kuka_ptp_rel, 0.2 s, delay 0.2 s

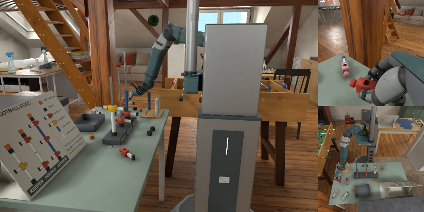R joints -61 69 88 -29 54, 366 616 67, -22 61 -77, 94 34 0, 17, tips 16 30 124, 22 63 125, 4 62 125. Torso joints 696. Base. Camera -1149 167 504, 95 13 -28, 14 -99 0

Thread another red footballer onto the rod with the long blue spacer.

PTP_REL {A1 1.62, A2 -5.53, A3 2.17, A4 3.27, A5 -0.04}
GRIP(2.3)
